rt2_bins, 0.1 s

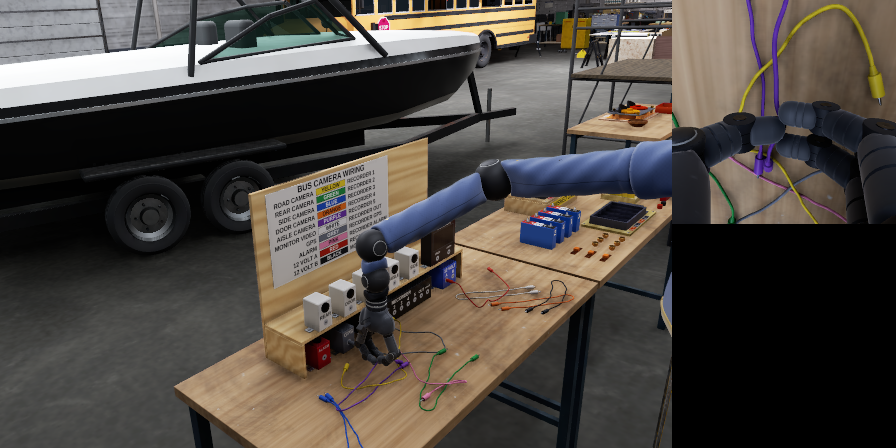R 843 -253 54, 0 1 -100, 88 -47 -1, 0, tips 0 -11 159, 15 5 160, -15 4 160. Base. Camera 553 1134 1012, 26 -90 -35, -97 -26 -5

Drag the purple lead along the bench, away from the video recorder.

0 124 141 135 128 128 132 255 128 128 128 128 128 128 128 128 128 128 128 128
